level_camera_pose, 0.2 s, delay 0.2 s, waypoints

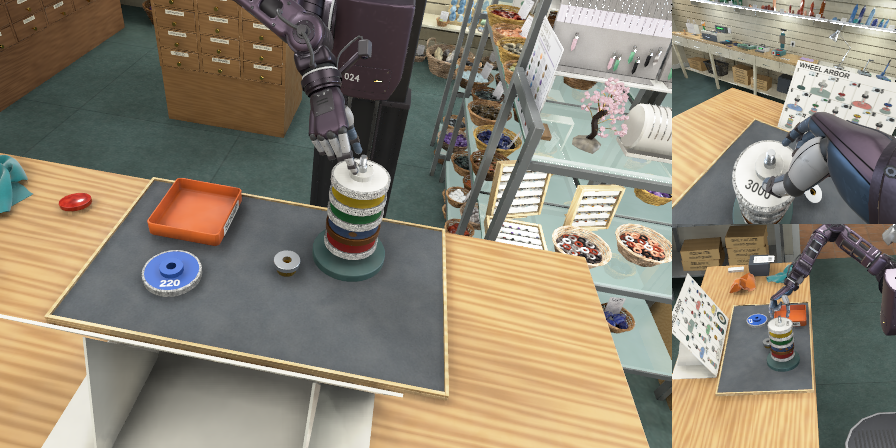R 74 429 655, 51 86 -7, -14 0 -99, 31, tips 12 10 105, 13 70 105, 5 37 63, -8 34 55, -18 33 50. Base. Camera 661, 6 66 75, 100 -10 0
R519607414551586493486500401031t500500500i500500500m500500500r500500500l500500500 B500500500

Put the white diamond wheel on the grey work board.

R521613413551586493486500401029t500501500i500499500m501500500
